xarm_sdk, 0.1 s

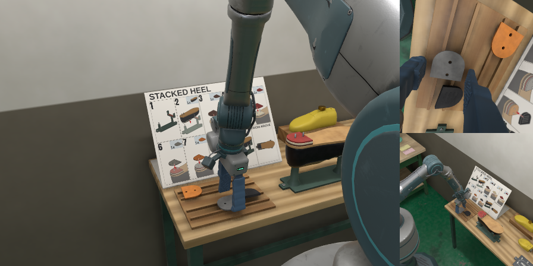R 556 -287 844, 20 -6 -98, 93 -30 20, 68. Camera 25 214 1345, 71 -57 -41, -63 -77 -4
arm.set_servo_cartesian([555.8, -287.4, 843.5, 168.2, -0.2, 72.2])
arm.set_gripper_position(646)

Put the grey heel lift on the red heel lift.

arm.set_servo_cartesian([555.2, -287.5, 832.6, 168.1, -0.2, 72.2])
